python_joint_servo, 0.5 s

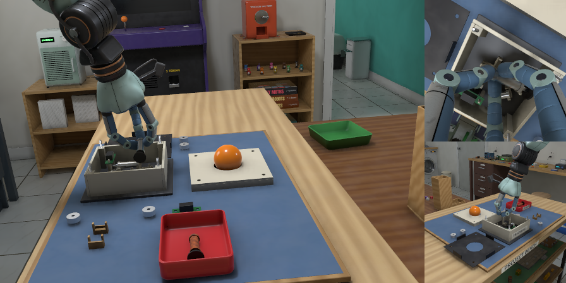R joints 2 19 113 29 30 65, 481 45 89, 22 23 -95, 1 -97 -24, 6, tips 0 -8 144, 11 6 146, -12 6 145. Torso joints 256. Base. Camera 583 -799 388, 4 94 -35, 100 -7 -6
arm.servo_j([0.032, 0.337, 1.969, 0.514, 0.524, 1.132])
arm.gripper.move(0.006)
arm.move_thumb(0.000, -0.008, 0.144)
arm.move_index(0.011, 0.006, 0.146)
arm.move_middle(-0.012, 0.006, 0.145)
torso.move(0.256)
base.move(0.000, 0.000, 0.000)

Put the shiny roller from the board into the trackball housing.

arm.servo_j([0.011, 0.363, 1.987, 0.488, 0.451, 1.152])
arm.gripper.move(0.008)
arm.move_thumb(0.000, 0.003, 0.137)
arm.move_index(-0.016, -0.004, 0.127)
arm.move_middle(0.015, -0.004, 0.127)
